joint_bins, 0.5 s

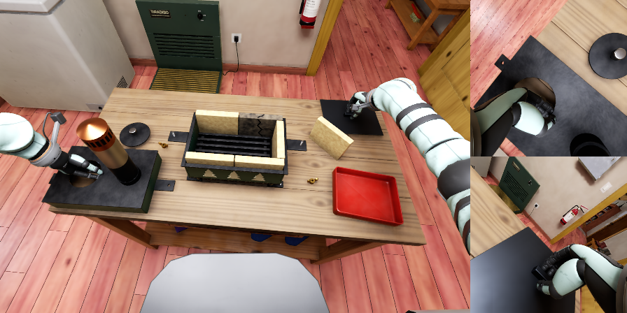R joints 48 44 -32 49 64 -52 25, 643 -412 23, 0 0 -100, 100 -9 0, 14, tips 12 26 104, 20 53 105, 4 53 105. L joints 62 87 -91 96 132 -57 105, 398 366 60, -9 -83 -55, -4 -55 84, 0, tips 15 -42 99, 21 -51 106, 7 -50 108. Torso joints 268. Base. Camera 119 0 600, 52 -1 -85, -1 -100 0

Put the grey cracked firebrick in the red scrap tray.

128 128 128 128 128 128 128 79 128 127 128 128 129 128 129 129 129 128 128 128 128 128 128 128 2 128 128 128 128 128 128 128 128 128 128 128 128 128
